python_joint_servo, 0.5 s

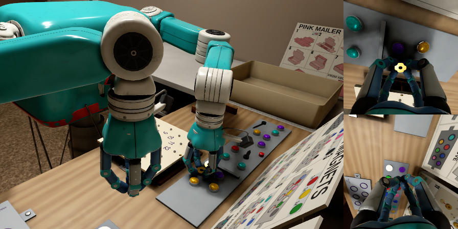R joints 82 62 -55 92 -86 103 -94, 511 -289 134, -1 0 -100, 78 -63 -1, 2, tips 0 -7 123, 9 0 123, 0 9 123, -11 0 123. L joints 94 9 -73 57 -94 88 31, 509 -50 18, 0 0 -100, 82 -57 0, 22, tips 0 17 123, 17 0 123, 0 -18 123, -18 0 123. Torso joints 310. Base. Camera 735 -515 419, -51 73 -46, 80 60 6
right.servo_j([1.431, 1.082, -0.967, 1.598, -1.507, 1.802, -1.632])
right.gripper.move(0.002)
right.move_thumb(0.000, -0.007, 0.123)
right.move_index(0.009, 0.000, 0.123)
right.move_middle(0.000, 0.009, 0.123)
right.move_ring(-0.011, 0.000, 0.123)
left.servo_j([1.635, 0.163, -1.269, 1.001, -1.638, 1.541, 0.545])
left.gripper.move(0.022)
left.move_thumb(0.000, 0.017, 0.123)
left.move_index(0.017, 0.000, 0.123)
left.move_middle(0.000, -0.018, 0.123)
left.move_ring(-0.018, 0.000, 0.123)
torso.move(0.310)
base.move(0.000, 0.000, 0.000)

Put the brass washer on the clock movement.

right.servo_j([1.465, 1.082, -1.007, 1.601, -1.485, 1.783, -1.573])
right.gripper.move(0.000)
right.move_thumb(0.000, 0.000, 0.122)
right.move_index(-0.002, 0.000, 0.120)
right.move_middle(0.000, 0.000, 0.121)
right.move_ring(-0.002, 0.000, 0.121)
left.servo_j([1.657, 0.183, -1.254, 1.026, -1.624, 1.565, 0.573])
left.gripper.move(0.006)
left.move_thumb(0.000, 0.013, 0.121)
left.move_index(0.010, 0.000, 0.120)
left.move_middle(0.000, -0.011, 0.121)
left.move_ring(-0.011, 0.000, 0.121)
torso.move(0.306)
